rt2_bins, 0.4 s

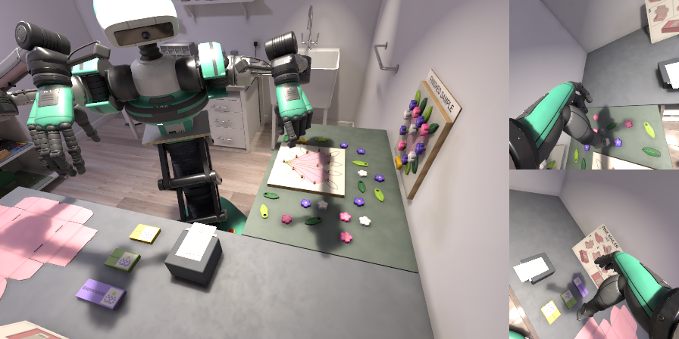R 487 -96 390, 0 0 -100, 100 0 0, 96, tips 15 -12 123, 21 106 124, 4 106 125, -13 107 122, -28 104 102. L 471 353 324, -1 -1 -100, -100 -1 1, 38, tips 16 -8 118, 16 -78 110, 6 -44 74, -10 -40 66, -21 -39 60. Base. Camera 961 198 667, -75 10 -65, 19 98 -7

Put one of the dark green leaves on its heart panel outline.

0 128 128 128 128 128 128 0 128 128 128 128 128 128 128 128 128 128 128 128 128 128 128 136 148 57 129 132 132 190 129 123 124 128 130 128 128 128 128 128 128 128 128 128 128 128 128 128
